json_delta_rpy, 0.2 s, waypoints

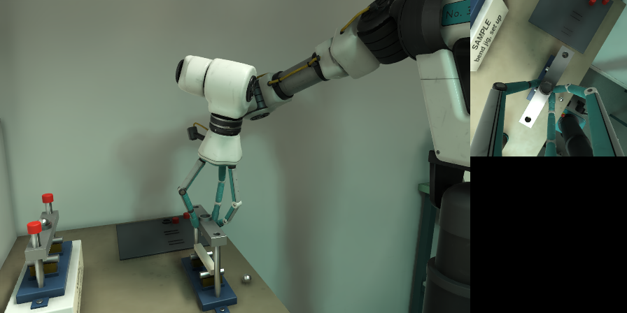R 387 -289 132, 10 -22 -97, -99 0 -10, 22, tips 0 -24 199, 5 13 195, -7 13 196. Base. Camera 582 363 416, -36 -91 -21, -93 36 0

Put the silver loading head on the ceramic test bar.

{"arm": {"position": {"x": -0.5, "y": 0.4, "z": -5.3}, "rotation": {"roll": -0.1, "pitch": -0.1, "yaw": 0.0}, "grip": 0.04, "thumb": {"thumb_x": 0.0, "thumb_y": 24.9, "thumb_z": -7.9}, "index": {"index_x": -8.9, "index_y": -16.7, "index_z": -6.0}, "middle": {"middle_x": 12.1, "middle_y": -17.9, "middle_z": -7.1}}, "base": {"forward": 0.0, "left": -0.2, "turn_left": 0.0}}
